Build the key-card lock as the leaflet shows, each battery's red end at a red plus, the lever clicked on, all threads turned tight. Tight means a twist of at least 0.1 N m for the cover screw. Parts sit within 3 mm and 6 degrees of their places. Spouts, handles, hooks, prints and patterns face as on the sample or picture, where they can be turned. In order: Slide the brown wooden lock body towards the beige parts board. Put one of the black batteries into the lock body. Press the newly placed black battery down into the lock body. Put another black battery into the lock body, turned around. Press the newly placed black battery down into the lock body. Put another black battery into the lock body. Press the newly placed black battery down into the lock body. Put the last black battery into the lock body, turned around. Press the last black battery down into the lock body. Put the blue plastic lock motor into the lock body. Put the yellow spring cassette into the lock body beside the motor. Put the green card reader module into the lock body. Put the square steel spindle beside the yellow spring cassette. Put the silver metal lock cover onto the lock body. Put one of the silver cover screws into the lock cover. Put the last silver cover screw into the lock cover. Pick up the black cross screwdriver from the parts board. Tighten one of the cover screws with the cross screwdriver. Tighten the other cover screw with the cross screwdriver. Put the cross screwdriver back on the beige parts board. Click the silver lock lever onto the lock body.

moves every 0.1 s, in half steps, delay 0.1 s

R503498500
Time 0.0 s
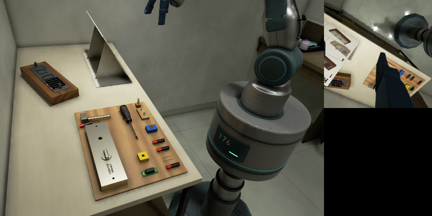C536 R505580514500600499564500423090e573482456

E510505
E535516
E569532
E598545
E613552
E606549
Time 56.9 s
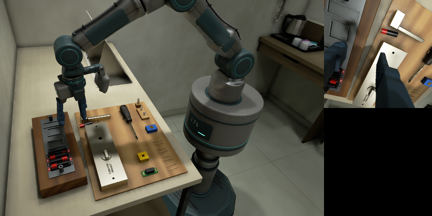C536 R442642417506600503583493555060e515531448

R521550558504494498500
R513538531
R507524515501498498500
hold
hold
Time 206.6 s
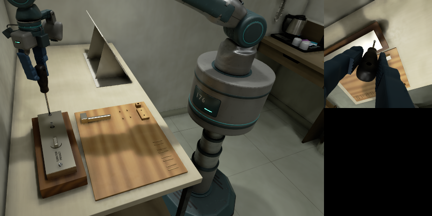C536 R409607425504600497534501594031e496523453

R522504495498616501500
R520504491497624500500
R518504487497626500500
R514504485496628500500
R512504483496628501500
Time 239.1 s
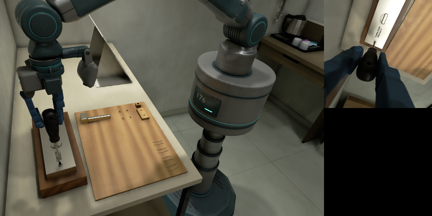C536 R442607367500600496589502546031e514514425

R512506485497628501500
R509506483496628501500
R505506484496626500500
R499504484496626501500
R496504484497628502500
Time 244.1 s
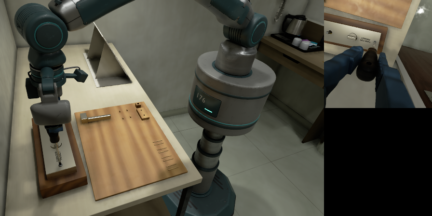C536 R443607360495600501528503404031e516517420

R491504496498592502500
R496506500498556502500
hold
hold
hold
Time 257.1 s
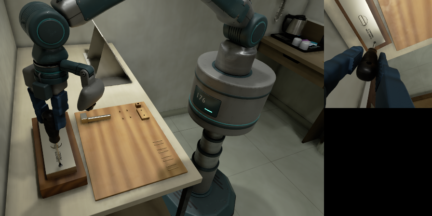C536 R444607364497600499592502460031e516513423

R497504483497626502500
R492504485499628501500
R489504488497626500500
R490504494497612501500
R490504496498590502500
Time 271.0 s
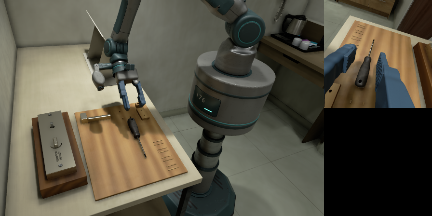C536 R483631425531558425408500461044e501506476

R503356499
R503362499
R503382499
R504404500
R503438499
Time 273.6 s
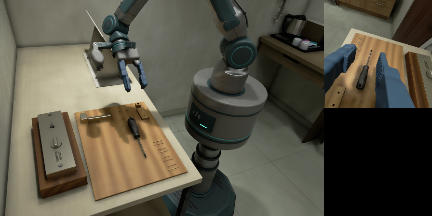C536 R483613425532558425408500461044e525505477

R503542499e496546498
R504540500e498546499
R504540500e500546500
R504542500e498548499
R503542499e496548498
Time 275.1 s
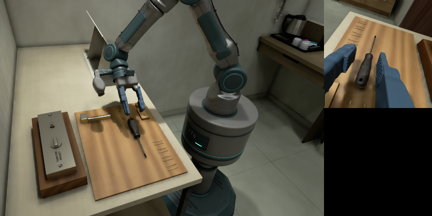C536 R483640425532558425408500461044e526532477

hold
R500498500501498507481
R497496503502492516500
R489494506505484528500
R480496508508478540500
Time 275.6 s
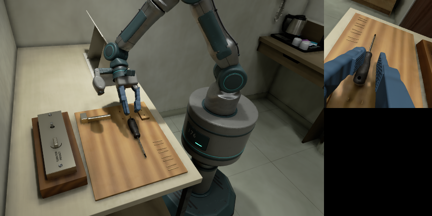C536 R482640425530561427410494458025e527531476

R469496511512472552500
R462494513514466560500
R456496516518460561500
R454496516520458561500
R453498516523456557500
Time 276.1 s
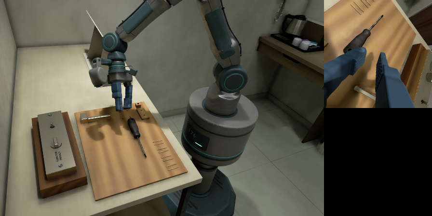C536 R473640429516580442437463432025e534527474

R454498515524454553500
R452504516527452552500
R453506516529452549500
R453510518532450546500
R454516517533450543500
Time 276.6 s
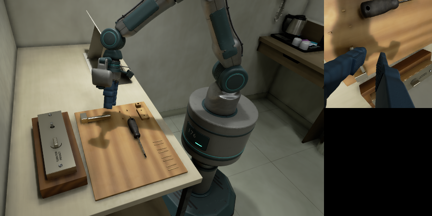C536 R460641433496593464490463407025e539525471

R459528515535450540500
R466536515535454535500
R474538511531462528500
R482536508524470520500
R492528504515482513500
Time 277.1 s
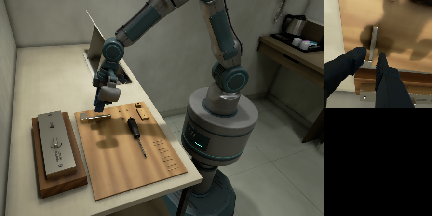C536 R450649436477596485535494407025e537526466

R497516503506492507500
R502506501
R502500501500500500500
hold
hold
R504498500
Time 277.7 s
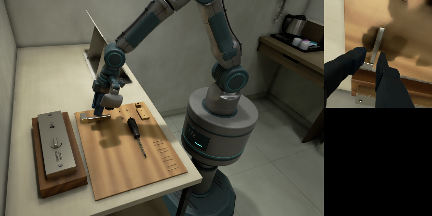C536 R449653437474596488541500409025e535528464

hold
R503504499
R503510499
R503522499
R502528501
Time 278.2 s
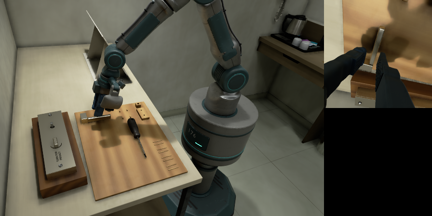C536 R449655437474596488541499409025e534528464

R502530501
R503526503
R504518502
R502508501
R502500501
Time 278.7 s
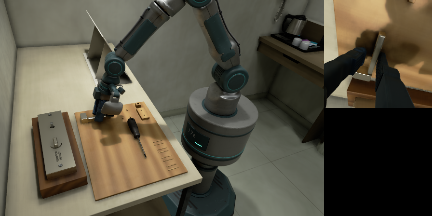C536 R449662437474596488541499409025e530531463

R502498501
hold
hold
R503498499500500500475
hold
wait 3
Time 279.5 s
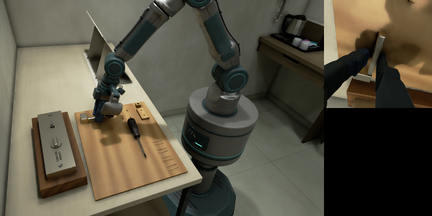C536 R449662437474596488541499409019e530531463

hold
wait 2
R502492501
R502482501
R501464498497500501500
R502446496494500499500
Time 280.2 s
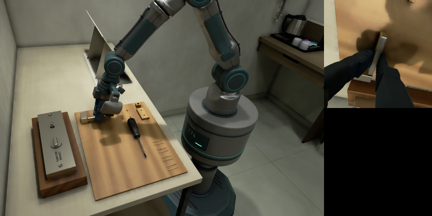C536 R449660437475596488541499409011e530531463

R499422493485500494500
R495406487474498489500
R488400477463498484500
R484406470455500479500
R480420462449500476500
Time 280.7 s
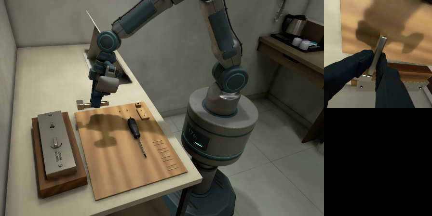C536 R448640434483593469540477411011e536526468

R476438460447498477500
R474456458445498476500
R475470457445498475500
R474480458445498474500
R474488458446498476500
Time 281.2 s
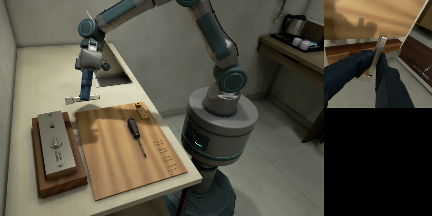C536 R442628424501575434532437429011e525533474

R474492461446498475500
R475494464446496475500
R475496466446496474500
R476496466448496475500
R482498470452496476500
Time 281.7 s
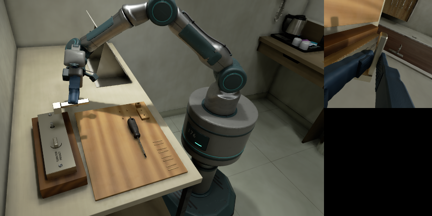C536 R434626414517531406514405471011e505553477

R486500477457496479500
R491506484466498485500
R496510489476498489500
R501510494
R502508498497500497500
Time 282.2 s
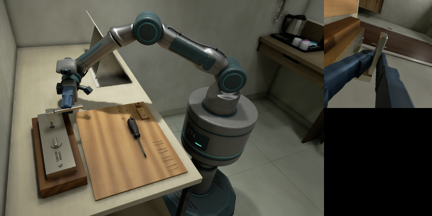C536 R430628409522499402499400501011e494572476

R502502500
hold
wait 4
R504496499
R504494499
hold
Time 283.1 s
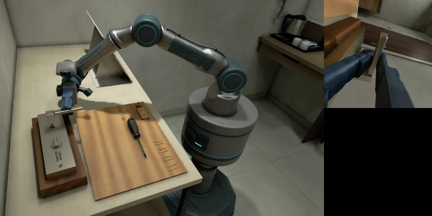C536 R430629409522499402499400501011e493574476

hold
hold
R502498500498500502500
R500496502496502501500
hold
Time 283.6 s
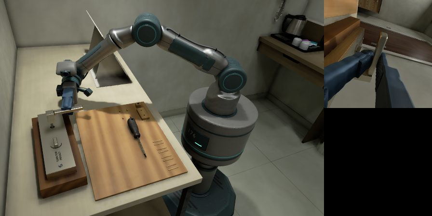C536 R430629409522498402499400502011e493574476

R502496502498502500500
R502500500
R502504500
R502506498498500502500
R504504499
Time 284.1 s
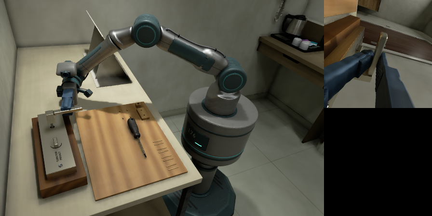C536 R429630410520497402499400503011e493574476

R504504499
R502504500
R502504500
R502502500
hold
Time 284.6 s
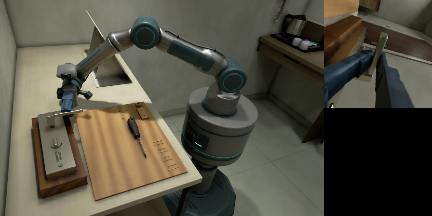C536 R429632410520496402499400504011e492576476

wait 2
R504500499
R504506499
R504510501
R502510500
R502508500
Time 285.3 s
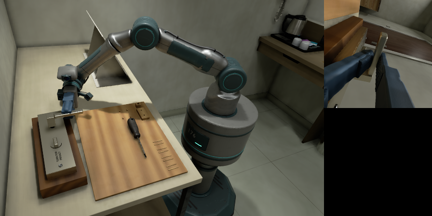C536 R430634410520496402499400504011e491577476

R502508498
R504506499502500498500
R504508501
R504510501505500495500
R504514501506500493500
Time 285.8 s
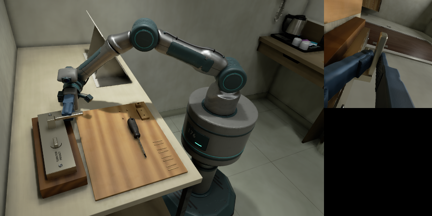C536 R429636410520496402499400504011e491579476

R504518499508500491500
R504522499510500490500
R504526499511500488500
R504530499511500488500
R504530499511500488500
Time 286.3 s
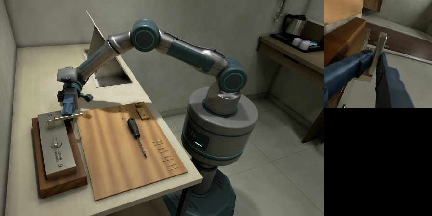C536 R429636410520497402498400502011e491579476

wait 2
R504522499508500491500
R504514499503500495500
R504508499500500498500
R504500499500500500500
R504494499500500502500
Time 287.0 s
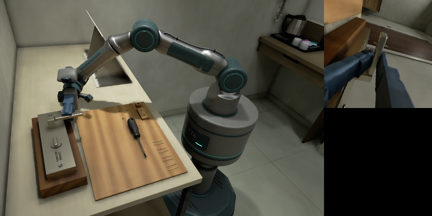C536 R429636410520497402498400503011e491579476

R504490499
hold
hold
R504490501
hold
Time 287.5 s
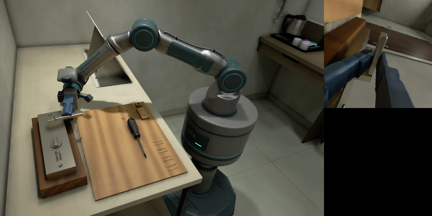C536 R429636410520497402499400503011e491578476

hold
R504492499498500502510
R504494499498500502509
R504492499
R502498500
R499500504500504498500
R500500508502508500500
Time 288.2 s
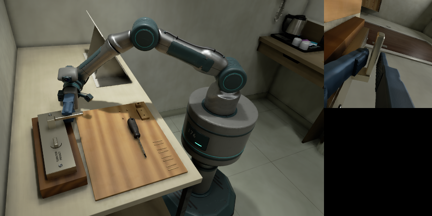C536 R430635410520496402500400504020e491578476

R499498514502512500500
R497496518502516500500
R497498522500520500500
R497496524500520500500
R498490520498516500500
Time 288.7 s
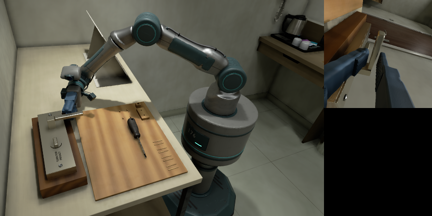C536 R428635413509497400500400503020e493573479

R499480514498512500500
R500464508
R502452504
R502454500
R504468498
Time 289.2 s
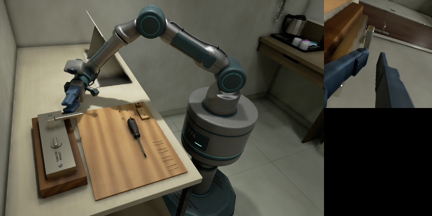C536 R427629417500496400500400504020e497566481

R502482500500502500500
R502492500
hold
hold
R504492500500498502535
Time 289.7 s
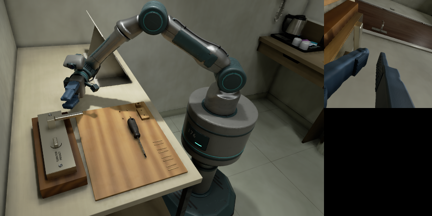C536 R427625417499496400500400504020e498563481

R504484500
R504470500500500500500
R504462500
R504456500
R502460500
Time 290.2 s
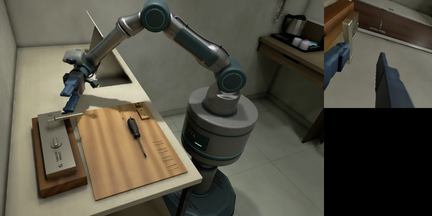C536 R428620417499496400500400504055e500560481

R502466500
R502478500
hold
hold
R504496500
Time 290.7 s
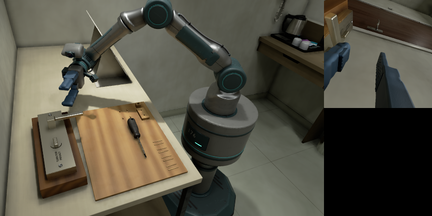C536 R427614417500496400500400504055e502557481

hold
hold
hold
hold
hold
hold
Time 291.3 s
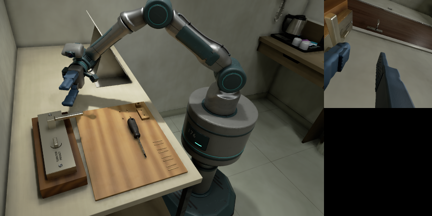C536 R427614417500496400500400504055e502557481

hold
hold
hold
